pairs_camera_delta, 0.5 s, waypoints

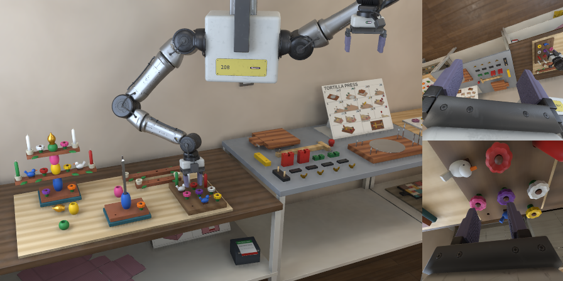R -76 178 1995, 5 97 23, 95 -11 29, 47. L 500 -304 1551, 0 92 39, -99 -4 10, 94. Base. Camera 1037, 0 -92 -39

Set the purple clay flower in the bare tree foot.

R: position x=+23 y=+1 z=+15 rotation rx=+0.3 ry=-4.0 rz=-2.1 | L: position x=+0 y=+0 z=+0 | base forward=+0 left=+0 turn_left=+0.0
